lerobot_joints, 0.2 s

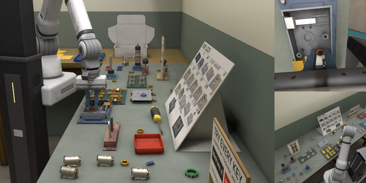R joints 128 31 114 0 35 35, -237 -384 25, -1 0 -100, -30 96 0, 19. Torso joints 438. Base. Camera -1331 -908 452, 91 29 -29, 30 -95 0
{"j1.pos": 127.7, "j2.pos": 31.5, "j3.pos": 113.6, "j4.pos": -0.2, "j5.pos": 34.6, "j6.pos": 35.2, "grip.pos": 17, "t1.pos": 438.4, "forward.pos": 0.0, "left.pos": 0.0, "turn_left.pos": 0.0}

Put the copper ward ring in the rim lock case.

{"j1.pos": 127.7, "j2.pos": 31.9, "j3.pos": 113.6, "j4.pos": -0.2, "j5.pos": 34.1, "j6.pos": 35.2, "grip.pos": 0, "t1.pos": 438.5, "forward.pos": 0.0, "left.pos": 0.0, "turn_left.pos": 0.0}
